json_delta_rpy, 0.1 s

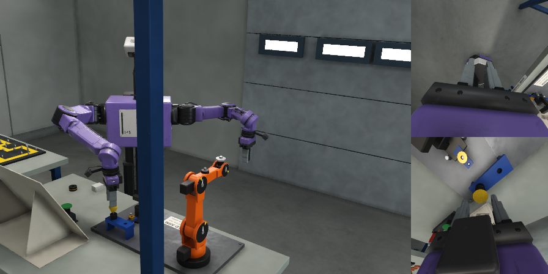R 578 -87 160, 0 -1 -100, 95 32 0, 52. L 247 551 214, 0 -1 -100, 82 -57 1, 26. Base. Camera 2075 148 925, -95 10 -31, 9 100 3

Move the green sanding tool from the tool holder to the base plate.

{"right": {"position": {"x": -10.7, "y": -18.2, "z": 5.8}, "rotation": {"roll": 0.2, "pitch": 0.0, "yaw": 3.0}}}
